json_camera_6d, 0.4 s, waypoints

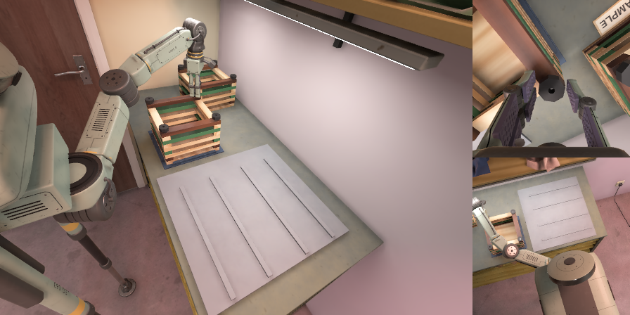R -182 -307 993, -10 72 69, 11 -68 73, 43. Base. Camera 674, 10 -72 -69
{"arm": {"position": [-0.182, -0.307, 0.993], "rotation": [-0.989, -0.148, 0.013, 0.111, -0.678, 0.727], "gripper": 0.043}, "base": [0.000, 0.000, 0.000]}

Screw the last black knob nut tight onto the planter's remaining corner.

{"arm": {"position": [-0.183, -0.307, 0.993], "rotation": [-0.885, 0.254, -0.391, -0.456, -0.646, 0.612], "gripper": 0.022}, "base": [0.000, 0.000, 0.000]}
